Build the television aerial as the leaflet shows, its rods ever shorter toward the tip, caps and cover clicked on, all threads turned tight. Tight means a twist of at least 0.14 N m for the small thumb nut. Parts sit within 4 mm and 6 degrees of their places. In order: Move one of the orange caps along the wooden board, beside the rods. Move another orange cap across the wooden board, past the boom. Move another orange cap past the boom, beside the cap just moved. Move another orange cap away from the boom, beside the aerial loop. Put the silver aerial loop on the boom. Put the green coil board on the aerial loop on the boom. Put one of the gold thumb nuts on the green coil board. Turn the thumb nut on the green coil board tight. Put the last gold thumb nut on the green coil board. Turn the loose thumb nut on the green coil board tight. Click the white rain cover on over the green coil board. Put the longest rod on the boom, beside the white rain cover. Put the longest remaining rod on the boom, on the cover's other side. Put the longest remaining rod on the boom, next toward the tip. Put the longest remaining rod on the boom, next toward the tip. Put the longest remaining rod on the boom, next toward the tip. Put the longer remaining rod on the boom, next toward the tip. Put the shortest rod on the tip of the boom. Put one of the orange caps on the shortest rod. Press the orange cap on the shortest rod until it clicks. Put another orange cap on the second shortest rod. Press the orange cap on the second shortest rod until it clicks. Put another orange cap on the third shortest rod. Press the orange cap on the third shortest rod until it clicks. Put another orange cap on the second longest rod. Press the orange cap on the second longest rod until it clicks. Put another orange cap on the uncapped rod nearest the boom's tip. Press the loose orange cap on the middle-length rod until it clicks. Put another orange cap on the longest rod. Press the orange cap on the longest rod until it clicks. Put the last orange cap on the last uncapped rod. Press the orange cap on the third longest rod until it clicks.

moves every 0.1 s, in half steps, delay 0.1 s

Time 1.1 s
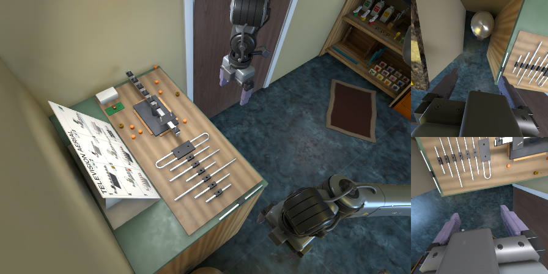C557 R528665400500600500439500579094e542542450 L550672287500600500439500579094e637635300

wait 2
R497500497498500501500
R494502494495500504500
R488502491493502505500
R485504488491502505500
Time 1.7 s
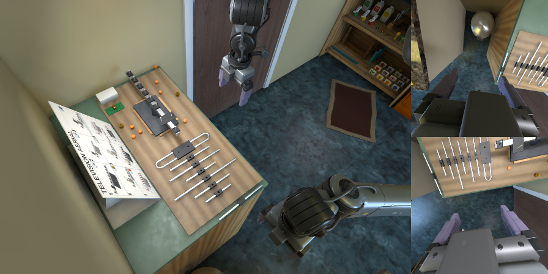C557 R527666399498600497439501579094e542543452 L550672287500600500439500579094e637635300

R480504484488502508500e510524528
R476504481484502510500e514532535
R473504478483502512500e515534537
R468502475482504515500e517538536
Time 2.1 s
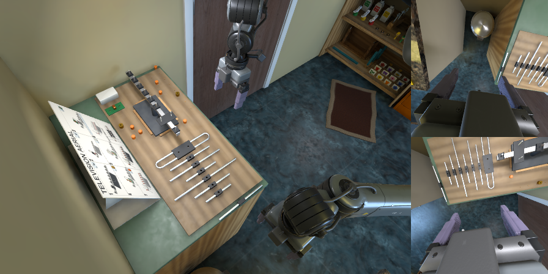C557 R521666395491599486440506580094e545549459 L550672287500600500439500579094e637635300

R465502472480506515500e520542538
R461502473481506517500e522554539
R458500472479508520500e527560541
R455498469478510521500e531566540
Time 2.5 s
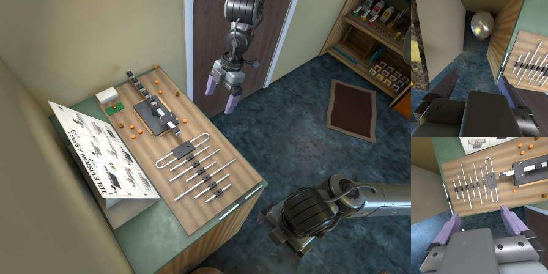C557 R513667389477593472443510582094e550560467 L550672287500600500439500579094e637635300

R455498469478510521500e529574534
R453498470480512522500e533580529
R453498470480516522500e533586522
R456498471480518522500e537592515
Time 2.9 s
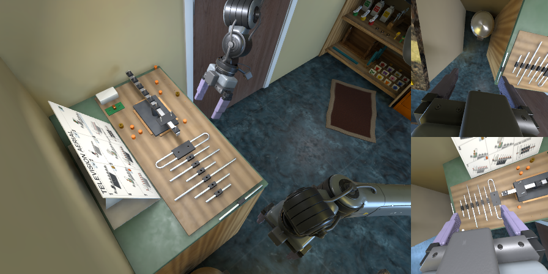C557 R503666382459583461449515585094e557578474 L550672287500600500439500579094e637635300

R459500474481520519500e537590508
R460500471483520519500e535592496
R464502470486522515500e538602487
R470504468488524513500e538604476
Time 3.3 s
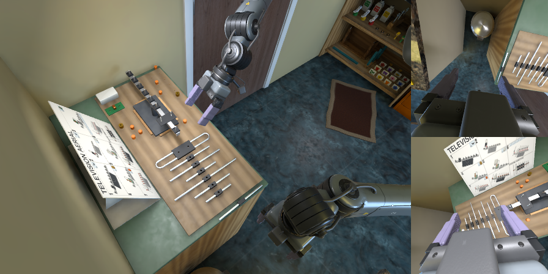C557 R494666376443571460461520590094e565599473 L550672287500600500439500579094e637635300

R477506466489524510500e537598466
R485510463490522508500e536596458
R490512459491522503500e535592448
R498514452491522499500e533588438
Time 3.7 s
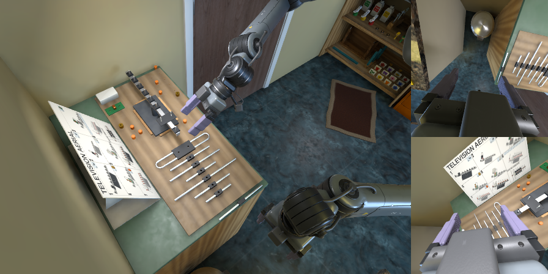C557 R490669368433565465476525594094e573620464 L550672287500600500439500579094e637635300

R506512445492520496500e532582427
R513514440493516492500e532576421
R520512436494514489500e530566415
R519514445499514485500e527556414
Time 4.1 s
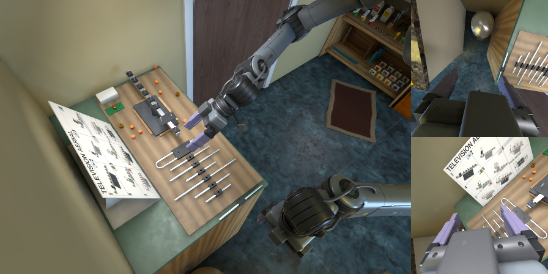C557 R493671355432567471490531595094e580637446 L550672287500600500439500579094e637635300

R502522480513516483500e525548415
R481532526529512479500e522540416
R482542546535504473500e519530421
R499544545533498467500e516522424
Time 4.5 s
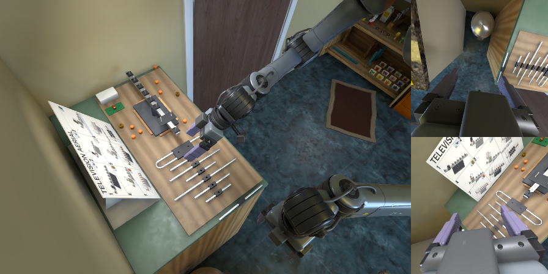C557 R491677356441579486501518598094e584645432 L550672287500600500439500579094e637635300

R513542531528494465500e511516428
R524538519522490465500
R529532509515486465500
R532526500512484466500
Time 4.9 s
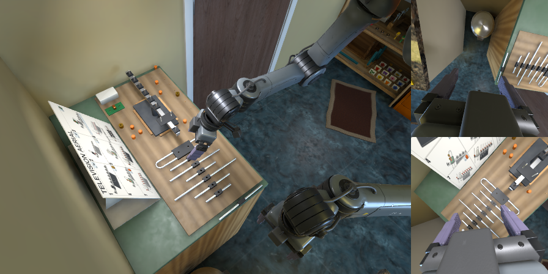C557 R496687362467595500496498600094e587649412 L550672287500600500439500579094e637635300

R533522493508484470500
R535518490505484471500
R532514489502484474500e502498463
R529512486501486478500
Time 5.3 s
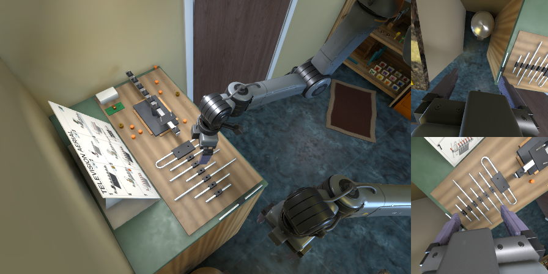C557 R503691359489599501482497598094e588649402 L550672287500600500439500579094e637635300

R526510489500488483500
R518506492500492487500
R513502493499494492500
hold
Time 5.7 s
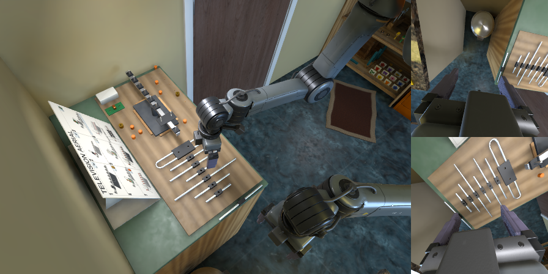C557 R508692357499600500475500597094e588649397 L550672287500600500439500579094e637635300

R502500499499500498500
hold
hold
B500499501
B499494503
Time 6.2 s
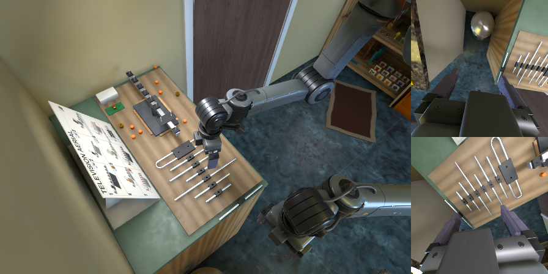C557 R508692357500600500475500597094e588648397 L550672287500600500439500579094e637635300

B498486506
B498477509
B497470512
B497463515
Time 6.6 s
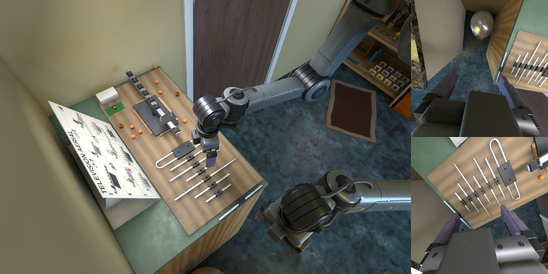C557 R504693360500600500473500596094e583648403 L548672291500600500437500578094e634635307

B496457518
B495451521
R499500502 B495446523
B495441525
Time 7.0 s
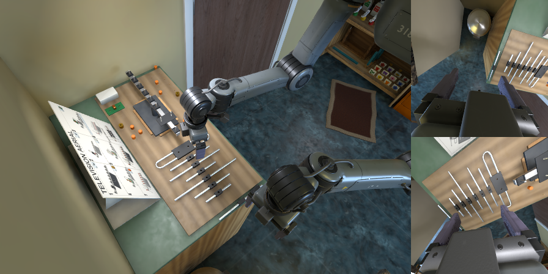C557 R496693367500600500468500595094e573648412 L543672300500600500433500575094e628635319

B495437526
B495434528
B494432529
B494431529
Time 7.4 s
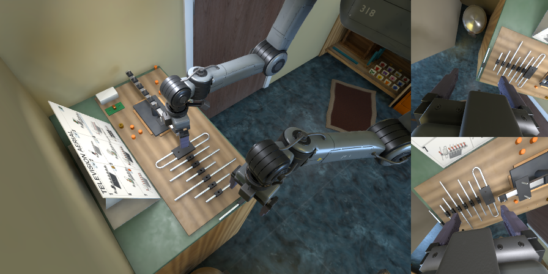C557 R478693378500600500460500591094e549648433 L532672316500600500427500568094e613635346

B494431529
B495431529
B495432529
B494434528
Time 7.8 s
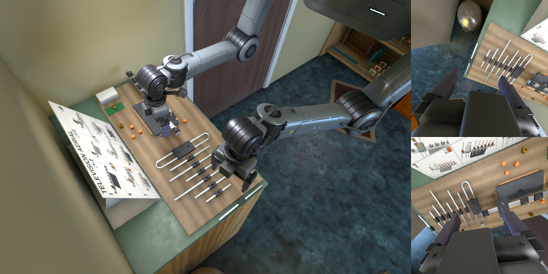C557 R461693388500600500451500587094e526648448 L519672330500600500421500561094e598635367

B494437527
B495442525
B496446523
B496451520
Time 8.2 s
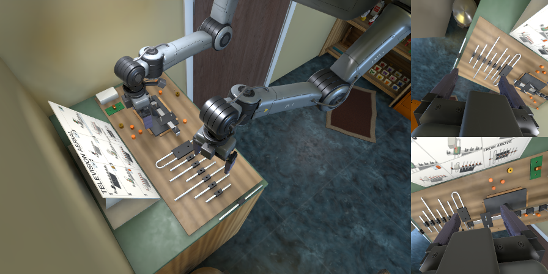C557 R445693395500600500445500583094e505648460 L508672342500600500416500555094e584635385

B496457518
B496464515
B497471513
B498478510
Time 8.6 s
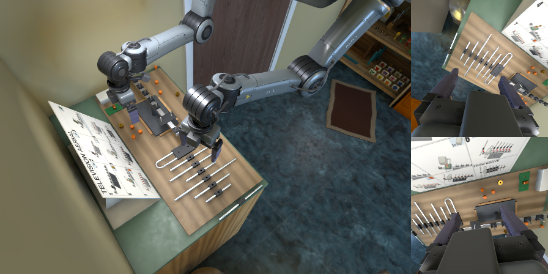C557 R433693399500600500440500580094e492648466 L499672350500600500414500550094e574635395

B499485506
B499493502
hold
hold
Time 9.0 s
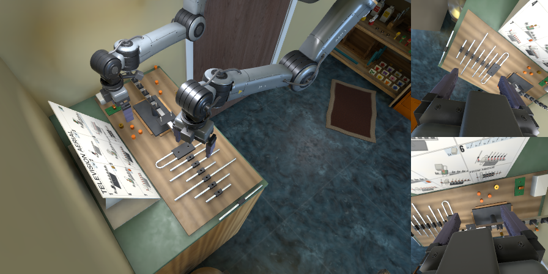C557 R430692400500600500439500579094e489648468 L496672352500600500413500549094e571635398

hold
hold
hold
hold
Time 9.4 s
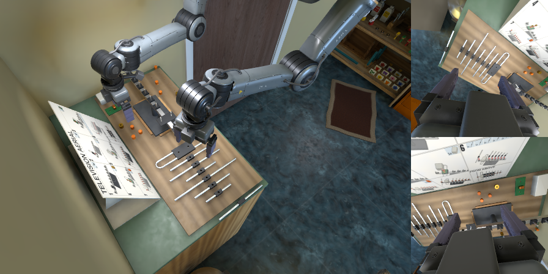C557 R430693400500600500439500579094e489648468 L497672351500600500413500549094e571635397

L516504499496500502500
L534510498494498504500
L564518498487496507500
L586522496481494509500
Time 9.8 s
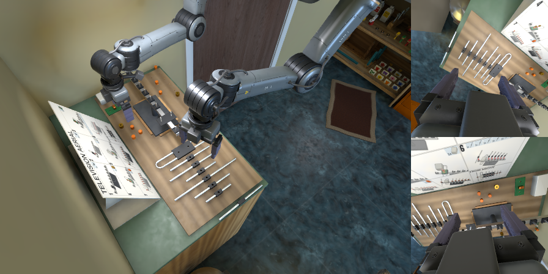C557 R430692399500600500439500579094e489648468 L504674351497600494412500547094e581641399

L598526497481494511500
L600526497479494511500
L600526497479494511500
L603526495479494511500
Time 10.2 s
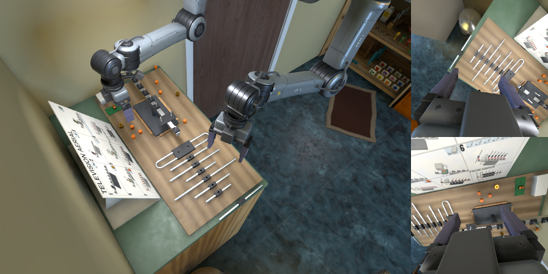C557 R430693400500600500439500579094e489648468 L526679350489597478410500543094e607649406

L601524495479494509500
L601524495477494509500
L601524495477494509500
L602524497477494509500
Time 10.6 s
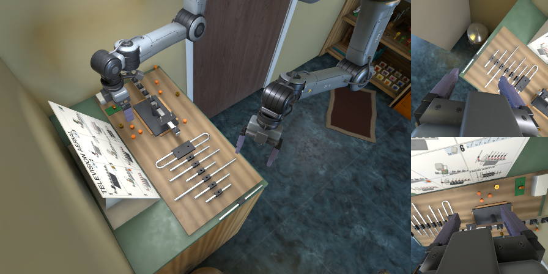C557 R430693399500600500439500579094e489648468 L549684349484591462408500539094e632650417

L603524495477494509500
L603524495477494509500
L600524497479494509500e540472621
L594522496480494507500e539466599
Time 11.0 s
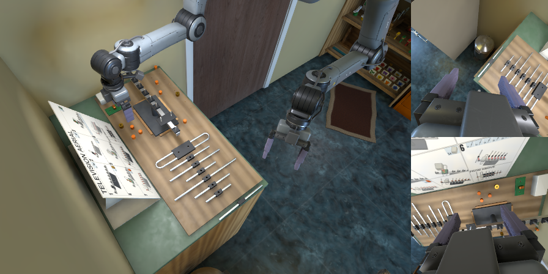C557 R430693400500600500439500579094e489648468 L572690348480582447406500535094e645645442

L572516497484496505500e538470559
L546510497490498503500e528478530
L520504497494498502500e513490511
hold
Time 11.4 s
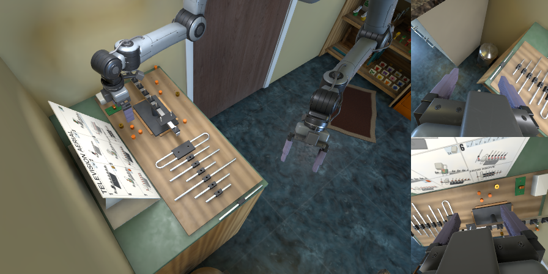C557 R430693400500600500439500579094e489648468 L583692348479577439406500533094e651640451

hold
hold
R500508500500494502460
R500518500498488502460
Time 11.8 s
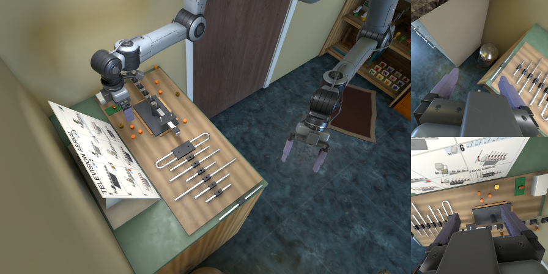C557 R430693399500600500438500578094e489649468 L583692348479576439406500533094e651640451

R500534500496478504460
R500546498494470506460
R498552498493466508460
R498552498492464505467
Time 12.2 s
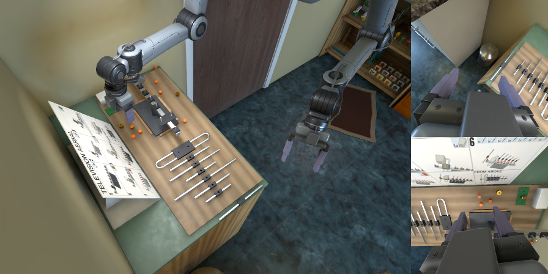C557 R430703399496600496423500563047e490650471 L583692348479576439406500533094e651640451

R500552498492462505500
R500552498492464505500
R500554498490464505500
R500552498490464503500
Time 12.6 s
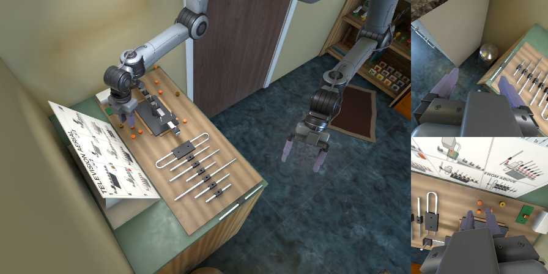C557 R430714399495599488408500539028e491650473 L583692348479576439406500533094e651640451

R502550498492464503500
R500546498492468503500
R500536498492476501500
R500522498494484500500
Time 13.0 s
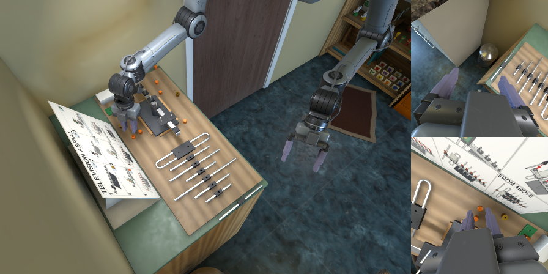C557 R430724398497598481401500516028e489650475 L583692348479577439406500533094e651640451

R502510498498492500500
R500504500
hold
hold
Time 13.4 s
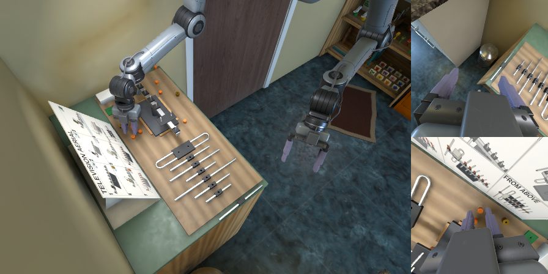C557 R430726398497598480401500513028e488650475 L583692348479576439406500533094e651640451

R500502500500504500500
R500506500500508500500
R500512502500516500500
R498516500500524500500
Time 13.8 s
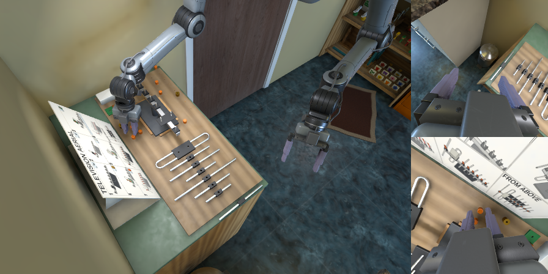C557 R430727398496598480402500519028e489650475 L583692348479576439406500533094e651640451

R500518500500526500500
R500520500500524500500
R500526500500518500500
R500528500500510500500
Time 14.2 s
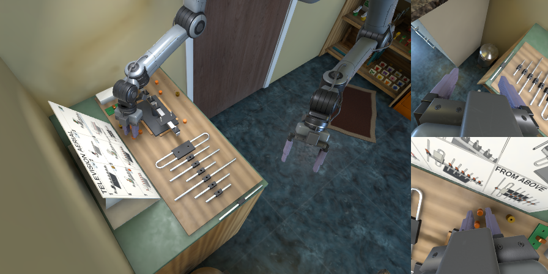C557 R430732398493598481407500536028e489650474 L583692348479576439406500533094e651640451

R498526500
R500522502
R500514502
hold
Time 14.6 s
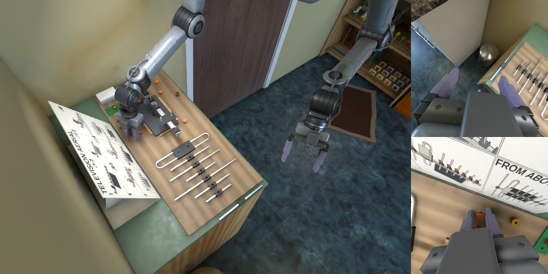C557 R430737399493598481407500538028e488650473 L583692348479576439406500533094e651640451

hold
R500500498500500500472
hold
hold
hold
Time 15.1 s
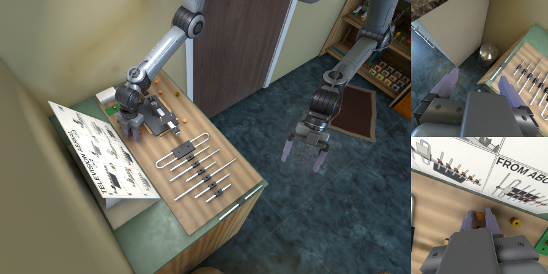C557 R430737398493598481407500538028e487649473 L583692348479576439406500533094e651640451

hold
hold
hold
hold
R500486500
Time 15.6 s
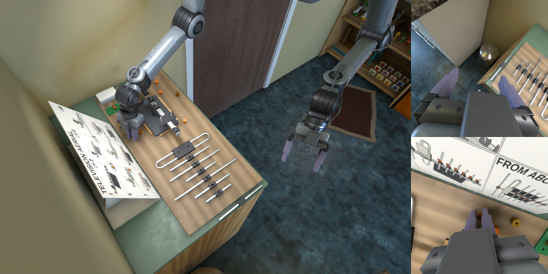C557 R430737398493598481407500538015e488649473 L583692348479576439406500533094e651640451

R504470496
R520464477
R539468455
R555478434
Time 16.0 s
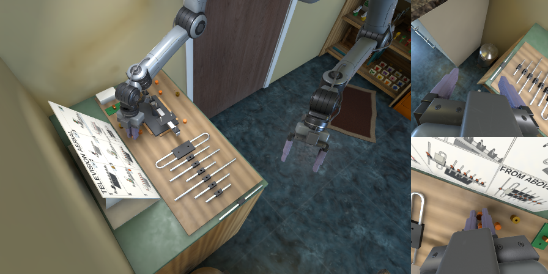C557 R434730393493598481407500537015e490650473 L583692348479577439406500533094e651640451

R565490422
R570496418
R570498416
R570500418
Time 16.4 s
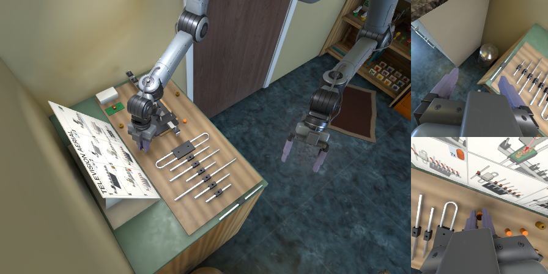C557 R449729376493598481407500538015e492648464 L583692348479576439406500533094e651640451

R570500418
R567506422
R559514430
R539522453
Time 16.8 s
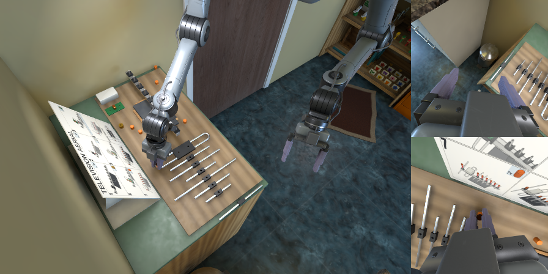C557 R464731359493598481407500538015e494642449 L583692348479576439406500533094e651640451

R520524477
R506516494 L500502502
R502506500
hold
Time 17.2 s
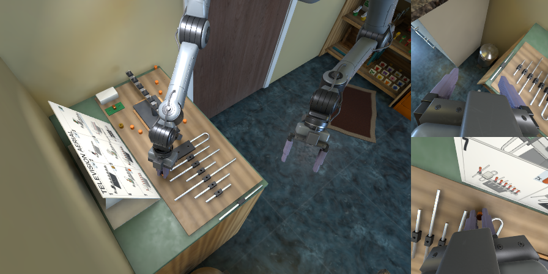C557 R466734356493598481407500538015e493639444 L583692348479576439406500533094e651640451

R500500500
hold
R500508500
R500514500
R500514500
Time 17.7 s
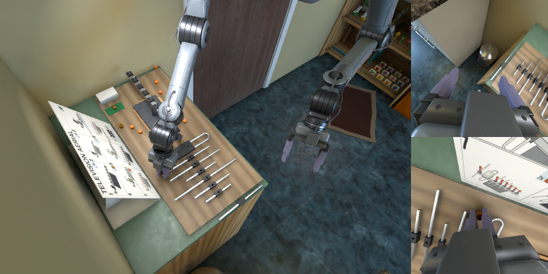C557 R466736356493598481407500538015e493638442 L583692348479576439406500533094e651640451

R500510500
R500506500
hold
hold
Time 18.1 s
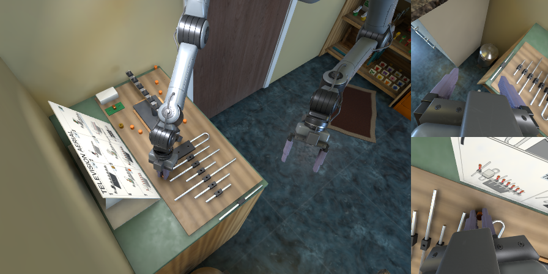C557 R466737356493598481407500538015e493637441 L583692348479576439406500533094e651640451

R500500500500500500513
hold
hold
hold
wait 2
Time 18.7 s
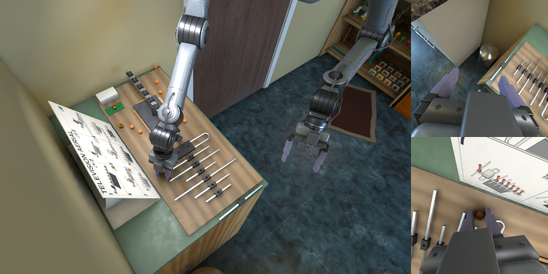C557 R466737356493598481407500538028e493637441 L583692348479576439406500533094e651640451

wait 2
R500482498
R500466502500502500500
R489462521502506500500
R475464544506512498500
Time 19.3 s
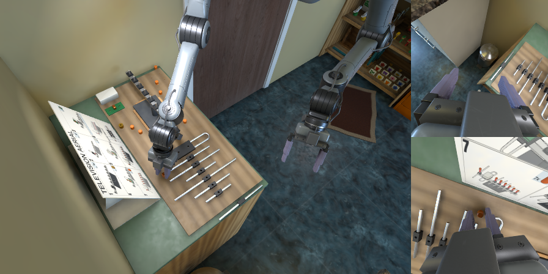C557 R466731357492598481408500539028e494641447 L583692348479576439406500533094e651640451

R457474569508520497500
R448486587508526495500
R443496596510528495500
R443498596510528495500
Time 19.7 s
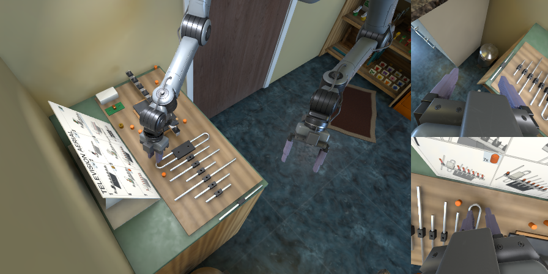C557 R455727375493599489417500555028e494647460 L583692348479577439406500533094e651640451

R444498594509530493500
R446498595509528493500
R446500595509528493500
R448500587509526493500
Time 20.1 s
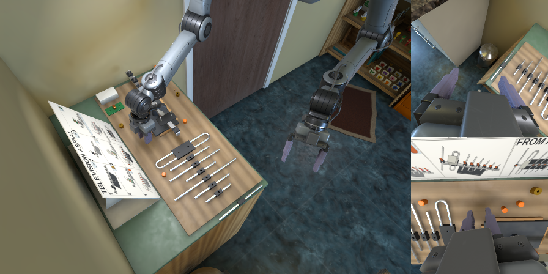C557 R443727396497600497431501572028e495650470 L583692348479577439406500533094e651640451

R462498566506520494500
R477498541504512496500
R491500517
hold
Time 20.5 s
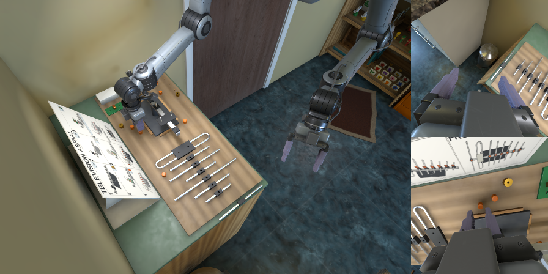C557 R437726406500600500439500579028e495651473 L583692348479577439406500533094e651640451

R500500500
hold
R500502500
R500514500
R500526500
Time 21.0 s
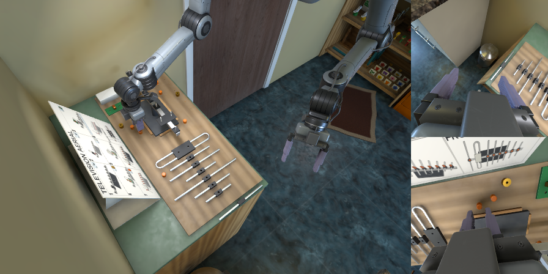C557 R437728406500600500438500579028e494651473 L583692348479576439406500533094e651640451

R500536500
R500540498
R500536498
R502528500
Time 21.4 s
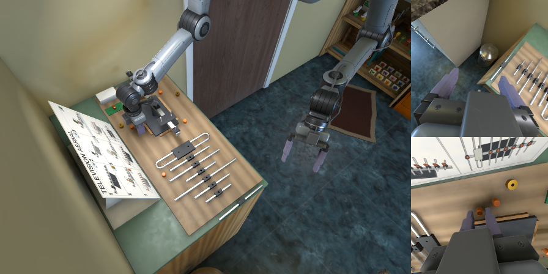C557 R437736406500600500438500579028e493650470 L583692348479576439406500533094e651640451

R500514500
R500504500
hold
R500500500500502500472
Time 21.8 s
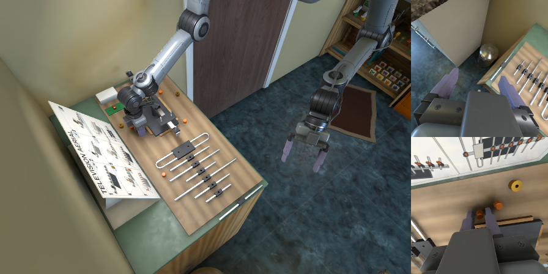C557 R437738406500600500438500579028e493650470 L583692348479576439406500533094e651640451

hold
hold
R500502500
hold
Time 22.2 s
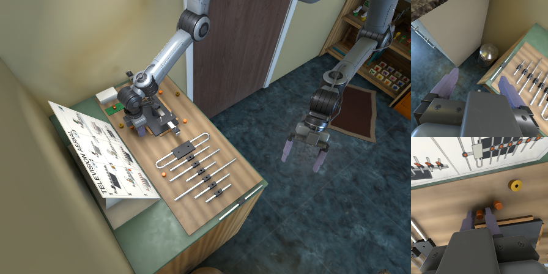C557 R437738406500600500439500579016e493650469 L583692348479576439406500533094e651640451

R500500500
hold
hold
R500484500
R500462500
